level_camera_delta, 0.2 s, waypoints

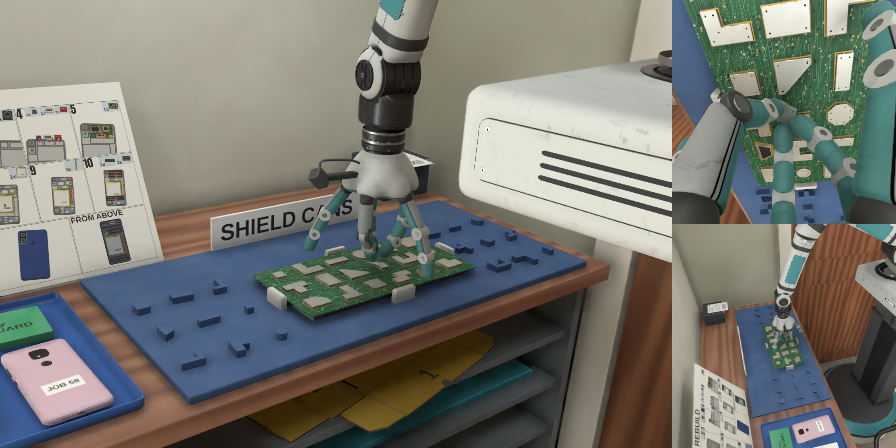R 77 410 978, 0 100 0, 43 0 90, 11, tips 0 -13 146, 90 -29 145, 9 11 146, -9 11 146, -89 -29 145. Base. Camera 474, 2 36 93, 100 -5 0

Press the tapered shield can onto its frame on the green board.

R536501506500545500489t500505498i500500500m497496497r503496497l500500499 B500500500
